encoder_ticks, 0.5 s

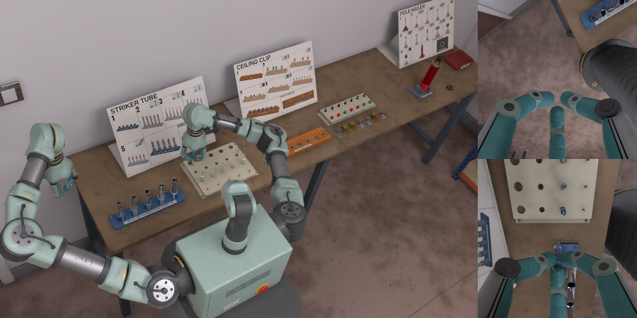R joints 80 31 -72 89 127 -128 -48, 547 -169 179, 0 0 -100, -87 50 0, 6, tips 0 -10 146, 9 5 146, -10 6 146. L joints 131 51 -111 93 -108 125 -94, 471 332 388, 0 0 -100, 0 -100 0, 9, tips 0 13 147, 11 -6 146, -11 -6 147. Torso joints 365. Base. Camera -476 455 1687, 48 -40 -78, -52 -85 11
2961,2399,1228,3066,3491,587,1505,6,0,-10,146,9,5,146,-10,6,146,3536,2625,781,3102,815,3465,976,9,0,13,147,11,-6,146,-11,-6,147,365,0,0,2048

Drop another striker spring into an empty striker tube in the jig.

3004,2235,1169,3050,3499,625,1635,0,0,1,139,-5,-3,137,4,-2,137,3537,2625,781,3101,815,3466,975,10,0,13,147,11,-7,147,-11,-7,147,364,0,0,2048
